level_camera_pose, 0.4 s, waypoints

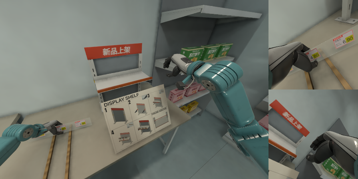R 166 178 424, -18 71 68, -18 -71 68, 28, tips 15 25 124, 21 68 125, 4 68 126. L -472 562 320, 25 97 5, 43 -6 -90, 2, tips 16 -41 120, 21 -57 123, 4 -60 123. Base. Head -12 35. Camera 588, 0 57 82, 100 0 0
R541545356482571568482429568028t500500500i500500500m500500500 L382640330525597505543494410002t500500500i500500500m500500500 B500500500 E500500

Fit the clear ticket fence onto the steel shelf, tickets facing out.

R542545356482571568482429568028i500499500 L382638330547587516542495409000t501494499i500506499m500504500
